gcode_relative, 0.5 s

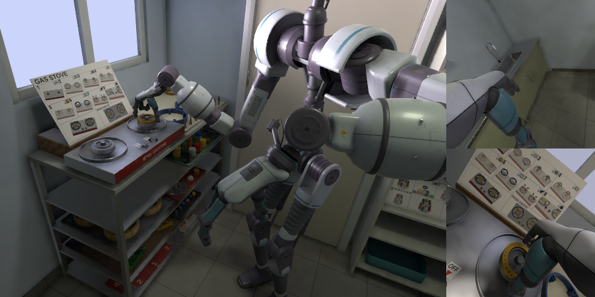R 501 -561 115, 0 -1 -100, 71 -70 1, 73, tips 21 -6 153, 22 122 154, 9 54 89. L 520 422 292, 0 0 -100, -100 0 0, 119, tips 22 14 152, 30 -130 154, 6 -130 154. Base. Camera 776 829 755, -40 -77 -50, -90 42 7

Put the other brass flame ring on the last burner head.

T1 G91 G1 X-15.8 Y-30.0 Z24.6 A0.1 B-0.3 C-2.0 S72.3
T1 M100 (middle) 0.0 -0.8 1.0
